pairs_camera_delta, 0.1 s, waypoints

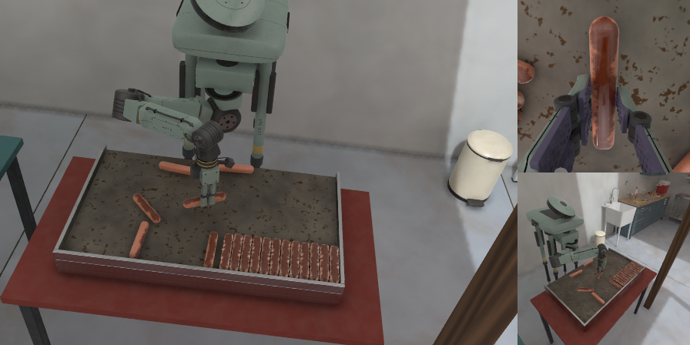R -165 76 1678, -9 73 68, -37 -66 66, 24. Base. Camera 1284, 9 -73 -68

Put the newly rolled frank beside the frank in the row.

position x=-9 y=+23 z=-32 rotation rx=+1.5 ry=-13.8 rz=-12.6 grip=-2 | base forward=+0 left=+0 turn_left=+0.0
